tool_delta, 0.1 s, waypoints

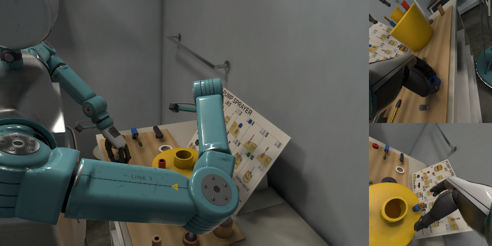R 85 458 769, 1 100 3, 27 -3 96, 92, tips 15 -9 124, 21 101 126, 4 95 126. L -222 664 926, 0 100 0, -87 0 49, 22, tips 15 -27 124, 25 -65 126, 6 -65 125. Base. Camera 696, 2 47 88, 100 -5 0

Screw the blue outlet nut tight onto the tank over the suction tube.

R500500500501500500504t500497499i504505499m502511499 L500500499500500500486t502482495i498511497m500508497 B500500500
